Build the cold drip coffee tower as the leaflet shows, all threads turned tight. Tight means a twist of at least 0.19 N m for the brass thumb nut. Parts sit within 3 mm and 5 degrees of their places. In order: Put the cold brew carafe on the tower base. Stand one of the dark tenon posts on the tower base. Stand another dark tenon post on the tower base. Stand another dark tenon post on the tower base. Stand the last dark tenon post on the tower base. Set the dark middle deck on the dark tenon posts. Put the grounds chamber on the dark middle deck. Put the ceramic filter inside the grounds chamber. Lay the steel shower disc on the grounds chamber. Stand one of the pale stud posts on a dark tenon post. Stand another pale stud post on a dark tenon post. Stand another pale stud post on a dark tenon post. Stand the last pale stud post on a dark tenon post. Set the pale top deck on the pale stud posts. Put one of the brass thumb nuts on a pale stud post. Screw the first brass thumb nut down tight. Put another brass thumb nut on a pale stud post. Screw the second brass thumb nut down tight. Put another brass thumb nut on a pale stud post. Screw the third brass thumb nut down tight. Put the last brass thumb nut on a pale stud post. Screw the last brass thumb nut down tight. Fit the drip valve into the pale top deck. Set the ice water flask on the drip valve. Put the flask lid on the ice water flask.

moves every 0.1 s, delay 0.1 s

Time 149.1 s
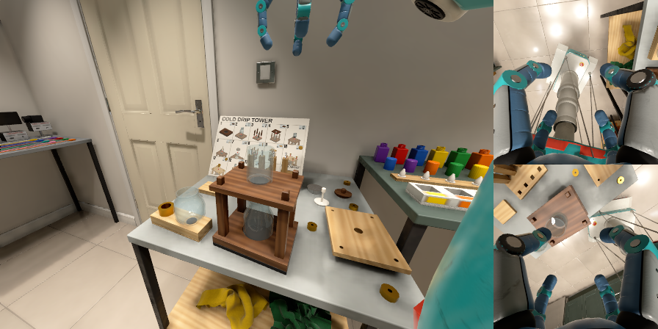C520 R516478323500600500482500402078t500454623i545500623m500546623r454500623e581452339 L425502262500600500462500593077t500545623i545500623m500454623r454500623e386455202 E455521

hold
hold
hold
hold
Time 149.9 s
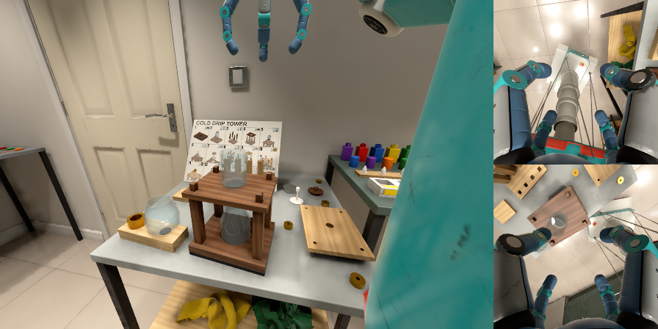C520 R507477324500600500491500400077t500455623i545500623m500545623r455500623e570451345 L422501254500600500454500589077t500545623i545500623m500454623r454500623e389454191 E450520

R516517520500504500500t500512500i488500500m500488500r512500500e530503491 L493487476500491500500
R520532527500509500500t500512500i489500500m500488500r512500500 L492490471500480500500
R522539529500513500500t500512500i489500500m500488500r512500500 L490491467500469500500
R523542530500514500500t500510500i489500500m500488500r511500500 L487491461500463500500
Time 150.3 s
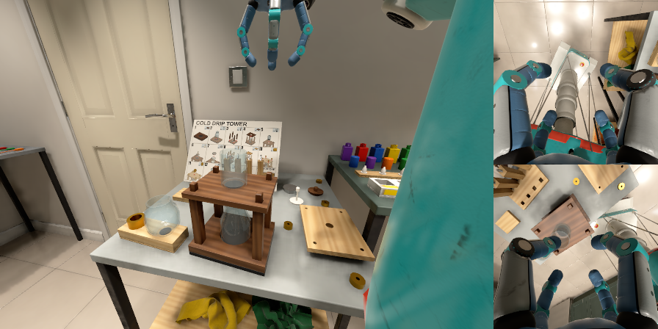C520 R513483332500600500484500401049t500470623i531500623m500532623r468500623e581451341 L419496245500600500440500580077t500545623i545500623m500454623r454500623e387451181 E450520

R523543531501513500500t500505498i493500498m500493498r507500498 L486490456499462500500
R523544531501511501500t500515493i478500490m500478489r522500490 L485490454499462500500
R523545531501511501500t500501500i498500500m500498500r502500500 L485491454500462500500
R523544531501511500500t500511496i485500494m500484493r515500494 L487492458500463500500
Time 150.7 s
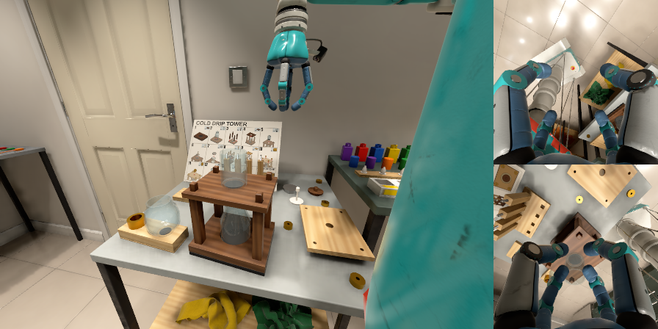C520 R522502345500600500466500406024t500481621i519500621m500518621r481500621e594450333 L413492227500600501407500536077t500545623i545500623m500454623r454500623e387447160 E450520

R523544531500511500500t500494504i507500505m500508505r493500505 L489492463499466500500
R523545532500511500500t500505498i493500497m500493497r508500497 L489493465499474500500
R523545531500511500500t500493503i509500504m500509504r491500504 L489493466499484500500
R522545530501512500500m500507503 L490495470499493500500
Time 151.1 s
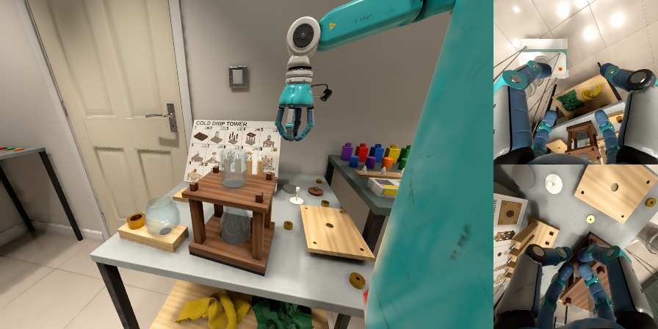C520 R532522359500600499451500413015t500485621i513500620m500513620r487500620e597451331 L407489210500600501401500488077t500545623i545500623m500454623r454500623e392446140 E450520

R522545530501513500500i508500504 L492497476500498500500
R521543529500512500500 L496498487
R519540526501511500500
R514536519
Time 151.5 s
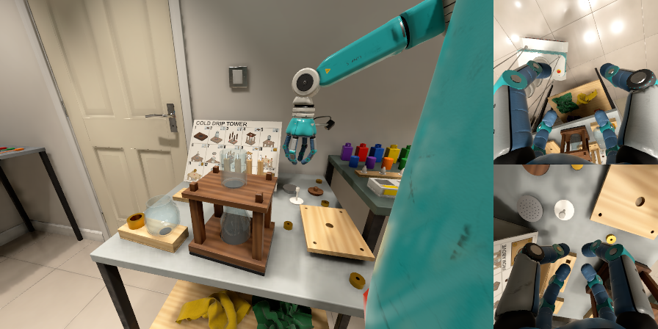C520 R542542372500600499436499423025t500481623i519500623m500519623r481500623e595456335 L404488200500600501402500481077t500545623i545500623m500454623r454500623e398446129 E450520

R510530513
R505523507500500500500
R502516502
R500508499
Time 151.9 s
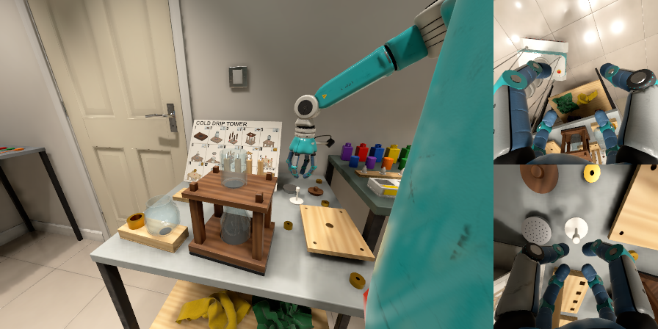C520 R546556378500600500432500427026t500480623i520500623m500520623r480500623e593464338 L404488200500600500402500482077t500545623i545500623m500454623r454500623e398446129 E450520

R500502499
hold
hold
R501504500
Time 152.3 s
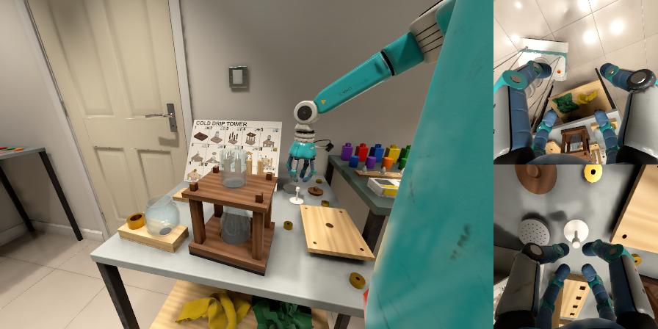C520 R546558378500600500432500427026t500480623i520500623m500520623r480500623e592465339 L404488200500600500402500482077t500545623i545500623m500454623r454500623e398446129 E450520

R501511499
R502516499
R501517500
R501514500
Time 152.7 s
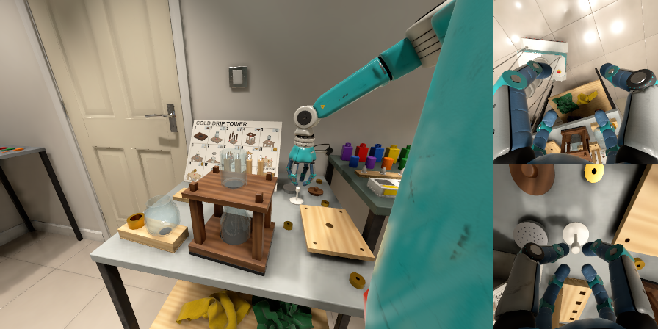C520 R547563378500600500432500427026t500480623i520500623m500520623r480500623e592467339 L404488200500600500402500482077t500545623i545500623m500454623r454500623e398446129 E450520

R501509500
R500504499
hold
hold
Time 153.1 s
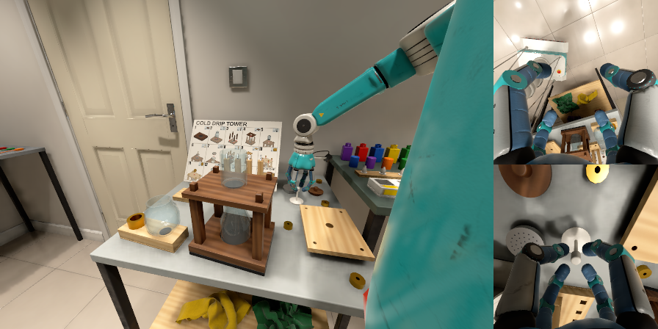C520 R547567378500600500432500427026t500480623i520500623m500520623r480500623e591470340 L404488200500600500402500482077t500545623i545500623m500454623r454500623e398446129 E450520

hold
Rt500504500i495500500m500495500r504500500
hold
Rt500504500i494500500m500495500
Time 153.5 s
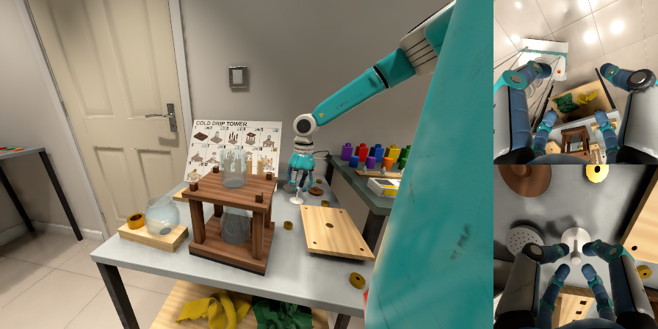C520 R547567378500600500432500427025t500481623i519500623m500519623r481500623e591470340 L404488200500600500402500482077t500545623i545500623m500454623r454500623e398446129 E450520

Rt500504500i494500500m500495500r504500500
Rt500504501i494500500m500495500r504500501
Rt500504500i494500499m500495500r504500500
Rt500505500i494500499m500494500r505500500
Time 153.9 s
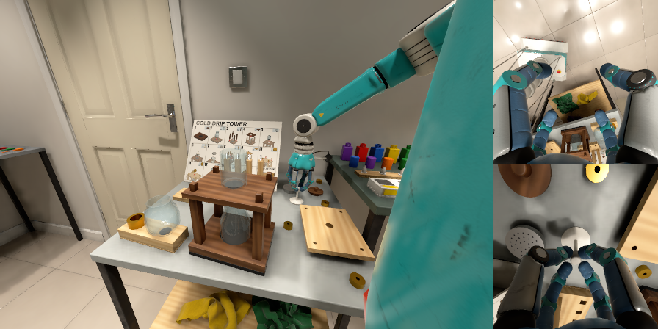C520 R547567378500600500432500427014t500486623i513500624m500513623r485500623e591470340 L404488200500600500402500482077t500545623i545500623m500454623r454500623e398446129 E450520

Rt500506500i498500500m500498500r506500500
Rt500512493i482500489m500482489r518500490
Rt500523482i466500471m500466471r533500472
Rt500525479i464500467m500464467r535500468
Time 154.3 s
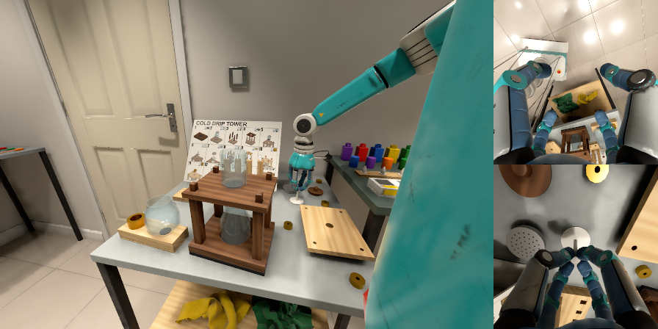C520 R547567378500600500432500427008t500489624i510500624m500511624r488500624e591470340 L404488200500600500402500482077t500545623i545500623m500454623r454500623e398446129 E450520

Rt500522483i468500472m500468472r531500473
R501493500t500521484i468500473m500468473r531500475
R501484500t500521485
R500472500
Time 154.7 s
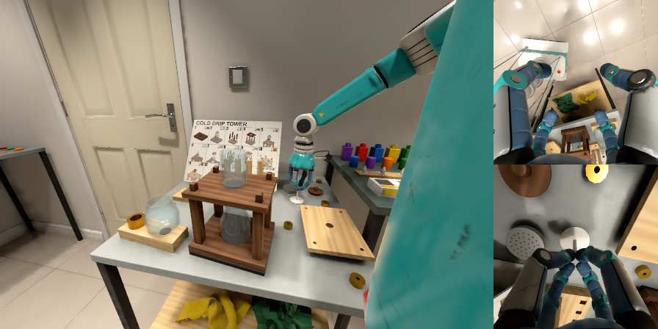C520 R547567378500600500432500427006t500490622i509500623m500510623r489500623e591470340 L404488200500600500402500482077t500545623i545500623m500454623r454500623e398446129 E450520

R500462499
R497453497
R492447492
R484444485500496500500
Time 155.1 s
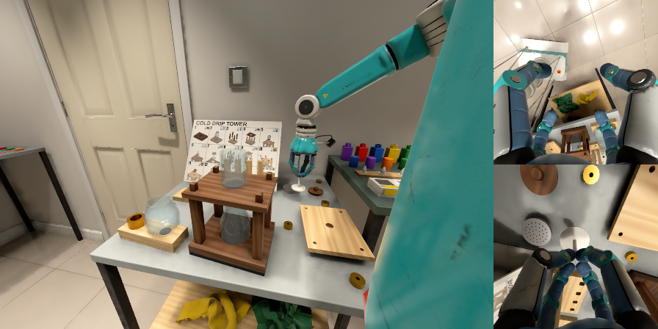C520 R546552377500600500432500427006t500490622i509500623m500510623r489500623e594461337 L404488200500600500402500482077t500545623i545500623m500454623r454500623e398446129 E450520

R476447478500488500500
R469452472500481500500t500524482i465500468m500465468r534500470
R465458468499477500500t500526479i463500463m500463463r537500465
R463461466499476500500t500529476i461500458m500461458r539500460
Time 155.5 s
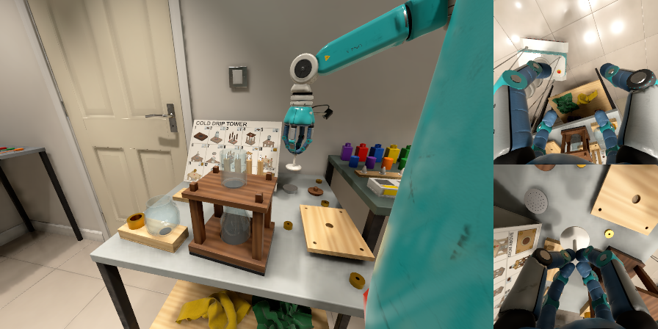C520 R536530369500600501444500417006t500490622i509500623m500510623r489500623e596453333 L404488200500600500402500482077t500545623i545500623m500454623r454500623e398446130 E450520

R461463465500477500500t500527478i462500462m500462462r537500464
R460464464500478500500t500522484i467500472m500467472r532500473e480507515
R460464464500479500500t500521485i469500474m500469474r531500475e473507518
R459464463500477500500
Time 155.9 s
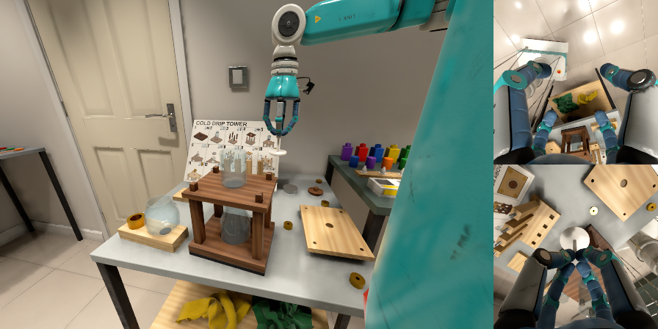C520 R520514354500600500475500403006t500490622i509500622m500510623r489500622e590455338 L404488200500600500402500482077t500545623i545500623m500454623r454500623e398446129 E450520

R460465463499475500500
R461469464499475500500
R463475467500479500500
R471490474500485500500
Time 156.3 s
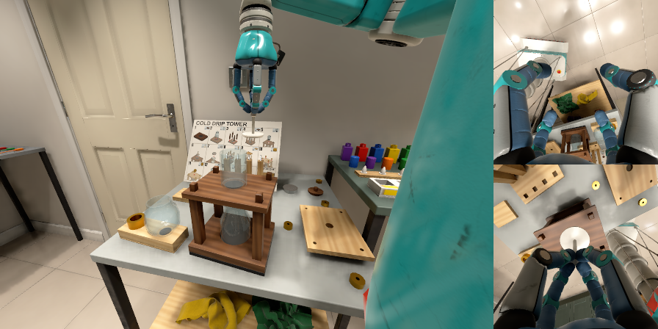C520 R502500339500600500511500401006t500490622i509500623m500510623r489500623e573459346 L404488200500600500402500482077t500545623i545500623m500454623r454500623e398446129 E450520

R483509483
R493520492
R498519497
R500511499
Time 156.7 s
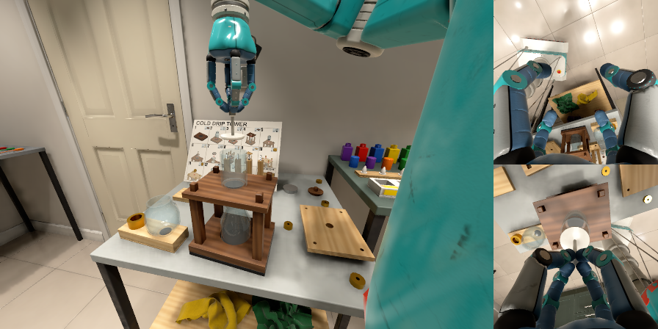C520 R494501331500600500524500403006t500490622i509500623m500510623r489500623e562462349 L404488200500600500402500482077t500545623i545500623m500454623r454500623e398446129 E450520

hold
R501500500
hold
hold
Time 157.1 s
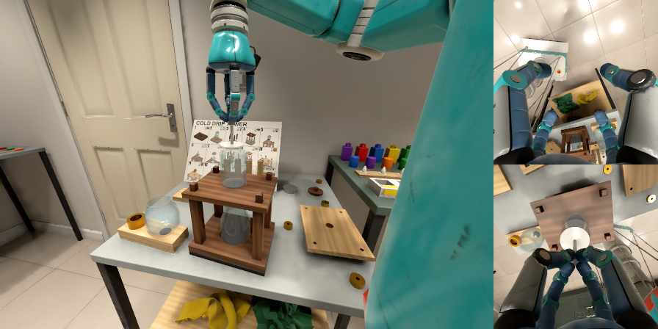C520 R493505331500600500524500403006t500490622i509500623m500510623r489500623e562463350 L404488200500600500402500482077t500545623i545500623m500454623r454500623e398446129 E450520

hold
R501502500499499500500
R502506501
R502504501499500500500m501468473r531501474
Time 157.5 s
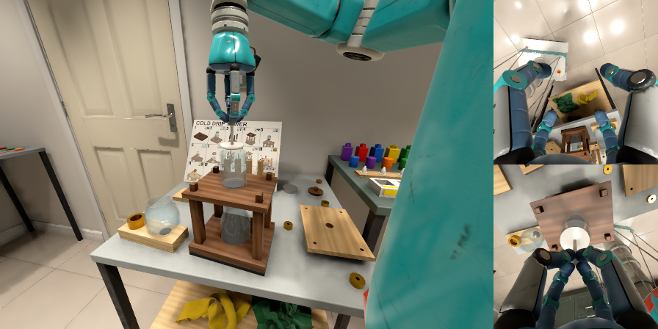C520 R494505331500600499525499403006t500490622i509500623m500510623r489500623e562464350 L404488200500600500402500482077t500545623i545500623m500454623r454500623e398446129 E450520

hold
hold
hold
hold
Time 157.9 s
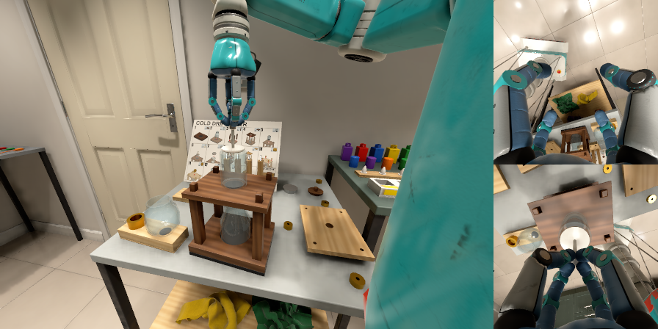C520 R494507331500600498525498403006t500490622i509500623m500510623r489500623e563464350 L404488200500600500402500482077t500545623i545500623m500454623r454500623e398446129 E450520

R500502500
R500504500
R501505500500500499500
R501506500
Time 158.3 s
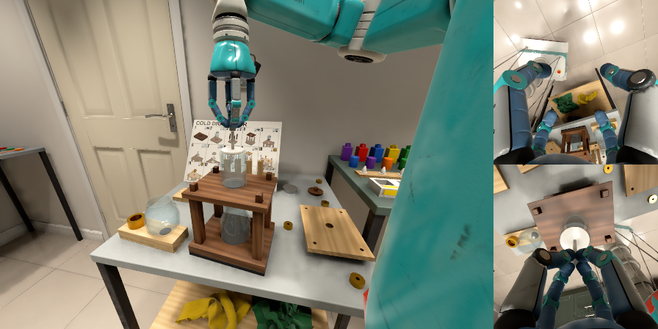C520 R494508331500600499524499403006t500490622i509500623m500510623r489500623e563465350 L404488200500600500402500482077t500545623i545500623m500454623r454500623e398446129 E450520

R501508499
R500510499
R500512499
R500514500
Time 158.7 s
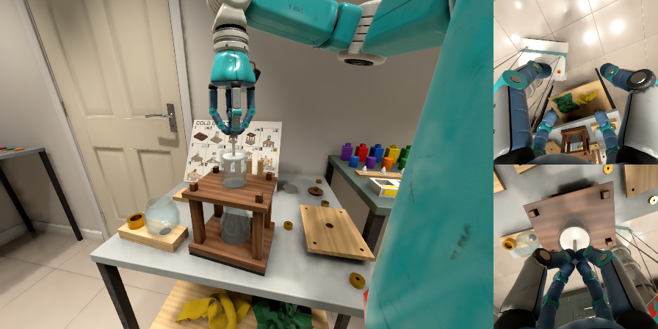C520 R494512331501600498524498403006t500490622i509500623m500510623r489500623e563466350 L404488200500600500402500482077t500545623i545500623m500454623r454500623e398446129 E450520

R501515500
R501514499
R501513499
R500511500t500520486i469501474m501468473r531501474
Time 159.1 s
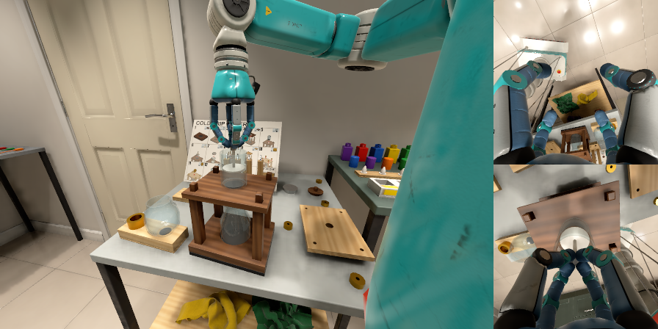C520 R494518331501600498524498403006t500490622i509500623m500510623r489500623e563469350 L404488200500600500402500482077t500545623i545500623m500454623r454500623e398446129 E450520

R500507500i469501474m501468473r531501474
R501504499i469501474m501468473r531501474
R501502499i469501474m501468473r531501474
Ri469501474m501468473r531501474
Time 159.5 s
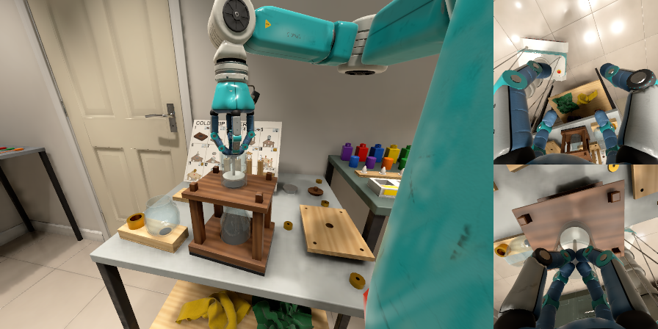C520 R494522331501600498525498403006t500490622i509500623m500510623r489500623e563471350 L404488200500600500402500482077t500545623i545500623m500454623r454500623e398446129 E450520

Ri469501474m501468473r531501474
Ri469501474m501468473r531501474
Ri469501474m501468473r531501474
Ri469501474m501468473r531501474
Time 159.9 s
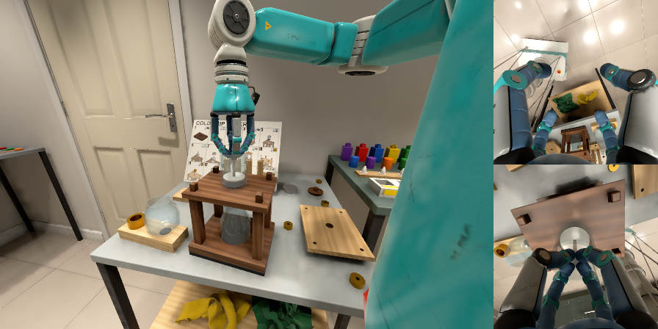C520 R494523331501600498524498403006t500490622i509500623m500510623r489500623e563471350 L404488200500600500402500482077t500545623i545500623m500454623r454500623e398446129 E450520

Rt500516490i475501482m501474481r525501482
Rt500506497i490500495m501490495r510500495
Rt500499500i501500500m500501500r499500500
Rt500498500i502500500m500502500r498500500
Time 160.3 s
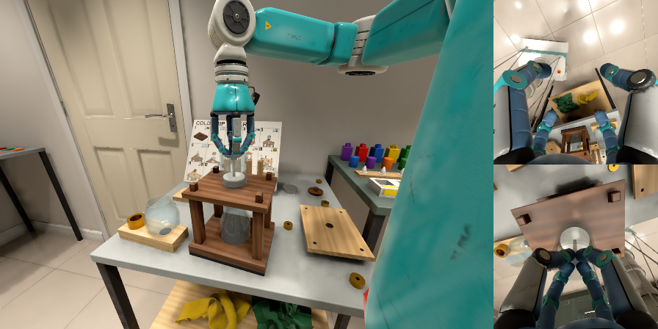C520 R494523331501600498524498403007t500490622i509500623m500510623r489500623e563471350 L404488200500600500402500482077t500545623i545500623m500454623r454500623e398446129 E450520

hold
hold
hold
Ri501500500
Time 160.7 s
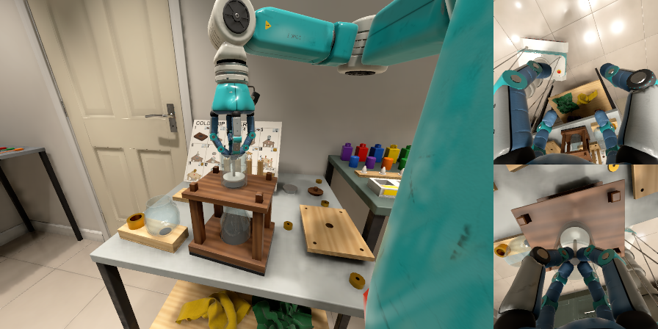C520 R494522331501600498524498403011t500487623i511500623m500512623r487500623e563471350 L404488200500600500402500482077t500545623i545500623m500454623r454500623e398446129 E450520

hold
hold
R501489500t500491500i512500500m500510500r491500500
R502480501t500479499i523500499m500521499r480500499e502489499
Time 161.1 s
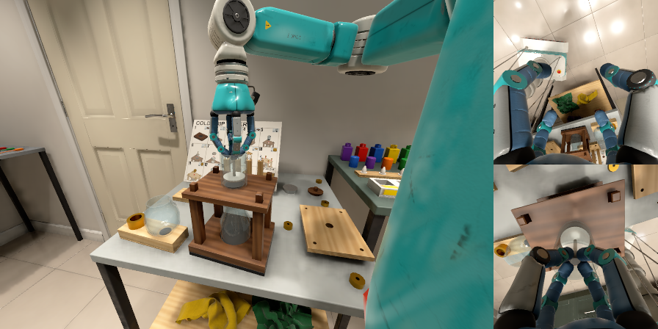C520 R494522331501600498524498403011t500487623i511500623m500512623r487500623e563471350 L404488200500600500402500482077t500545623i545500623m500454623r454500623e398446129 E450520

R507476509t500474500i529500499m500527499r473500499e510484497
R514478518500502500500t500477500i525500500m500525500r475500500
R520488526500512500500t500486501i516500501r484500501
R524501531500523500500
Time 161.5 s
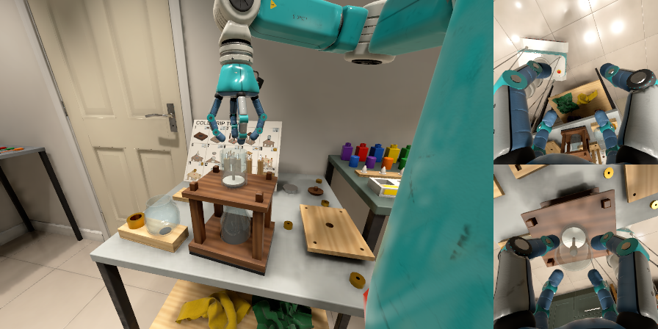C520 R497514335501600499523498403059t500463623i536500622m500535623r464500622e567465349 L404488200500600500402500482077t500545623i545500623m500454623r454500623e398446130 E450520

R529510537500531500500
R533515542500534500500
R535517544501533500500
R537519546501532500500
